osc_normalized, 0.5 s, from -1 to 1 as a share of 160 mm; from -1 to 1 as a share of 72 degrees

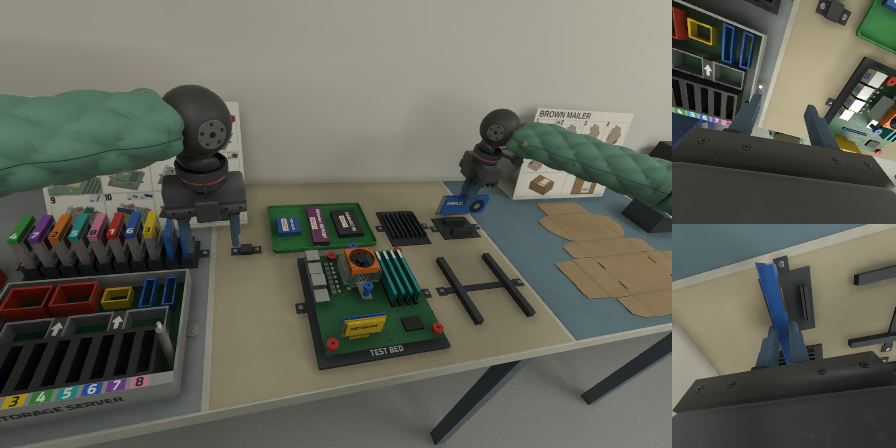R 831 -350 903, 0 0 -100, -100 0 0, 14. L 634 301 982, 0 0 -100, 11 -99 0, 60. Base. Camera 208 247 1380, 72 -27 -64, -23 -96 14

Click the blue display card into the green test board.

[-0.299, 0.392, 0.448, 0.000, 0.000, 0.000, 0.85, -0.002, 0.000, 0.002, 0.000, 0.000, 0.000, -0.10, 0.000, 0.000, 0.000]
